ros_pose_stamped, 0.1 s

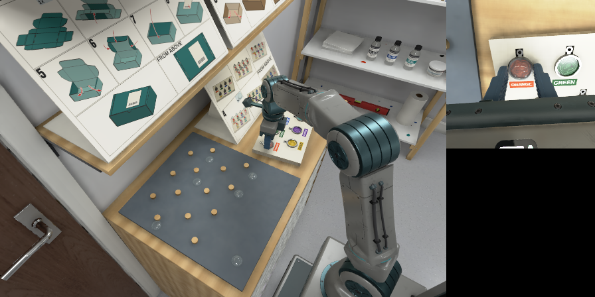R 470 -247 38, 0 0 -100, 21 -98 0, 37. Base. Camera 219 368 763, 38 -53 -76, -83 -56 -4
pose: {position: {x: 0.4700, y: -0.2472, z: 0.0384}, orientation: {x: -0.995, y: -0.103, z: -0.001, w: 0.002}}
gripper: {position: 0.0370}
base: {forward: 0.0000, left: 0.0000, turn_left: 0.000}

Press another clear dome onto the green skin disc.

pose: {position: {x: 0.4700, y: -0.2472, z: 0.0493}, orientation: {x: -0.995, y: -0.103, z: -0.001, w: 0.002}}
gripper: {position: 0.0420}
